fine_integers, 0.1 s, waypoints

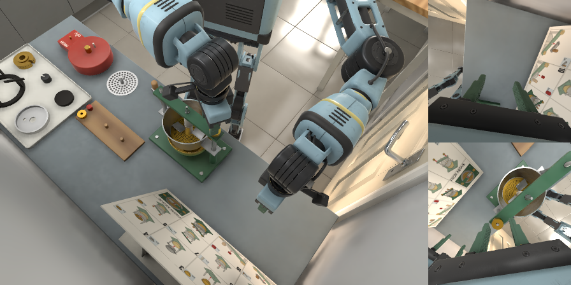R 493 111 254, 1 0 -100, -78 -63 -1, 41. L 593 308 153, 0 0 -100, 93 -36 0, 60. Base. Camera 832 217 884, -42 -11 -90, -32 95 3
49322,11075,25442,-28343,13471,-175,4096,59309,30781,15329,-25920,-17689,-40,5954,0,0,0

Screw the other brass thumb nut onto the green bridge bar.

49264,6832,26442,-28246,13639,-104,4062,59293,30654,15373,-25924,-17717,6,5954,-41,-15,-4
